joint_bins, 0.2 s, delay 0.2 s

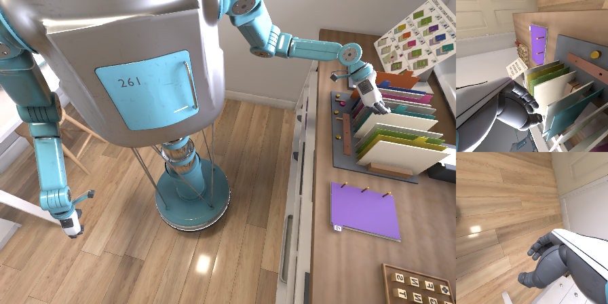R joints -23 18 7 80 2 -48 7, 145 -444 619, -51 -21 -84, 86 -24 -46, 40, tips 15 19 125, 21 74 125, 4 75 126. L joints -28 28 58 95 70 -42 -106, 254 715 935, 31 77 -55, -90 43 10, 12, tips 15 -34 124, 21 -60 125, 4 -60 125. Torso joints 379. Base. Camera 565 26 1464, -51 19 -84, 35 94 0

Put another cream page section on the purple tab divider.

128 128 128 128 128 128 128 108 128 128 128 128 128 128 128 128 128 129 127 127 120 137 131 116 31 128 128 128 128 128 128 128 128 128 128 128 128 128
